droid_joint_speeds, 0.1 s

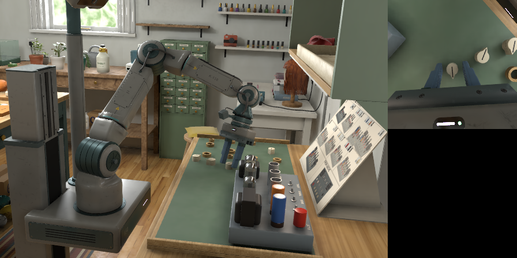R joints -72 38 -71 102 21 78 123, 458 123 32, -21 -27 -94, -79 62 0, 40. Torso joints 362. Base. Camera 545 -1118 496, -16 95 -28, 98 17 4

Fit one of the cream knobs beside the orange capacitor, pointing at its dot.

[0.01, 0.02, 0.02, 0.00, 0.02, -0.02, 0.00, 0.63, 0.000, 0.000, 0.000, 0.00]
